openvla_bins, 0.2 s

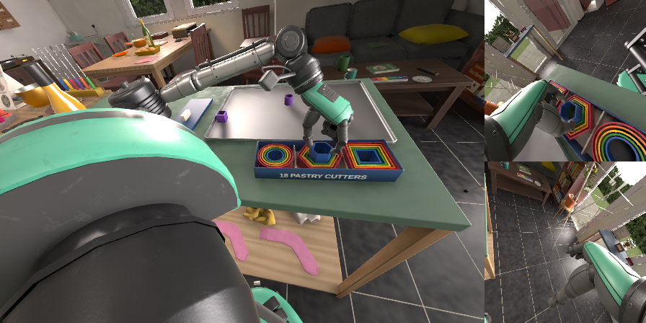R 462 7 -116, 14 70 70, 83 -47 31, 96, tips 15 -12 123, 21 106 124, 4 106 125, -13 107 122, -28 104 102. L 185 -35 407, 13 71 69, -78 -36 52, 25, tips 15 -19 124, 15 -73 125, 6 -45 63, -10 -42 56, -22 -42 51. Base. Head 57 40. Camera 354, -14 -70 -70

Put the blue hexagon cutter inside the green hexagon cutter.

128 128 128 128 128 128 255 128 128 128 128 128 128 128 128 128 128 128 128 128 128 128 129 133 133 128 128 128 26 127 133 129 127 123 129 128 128 128 128 127 128 128 128 128 128 128 128 128 128
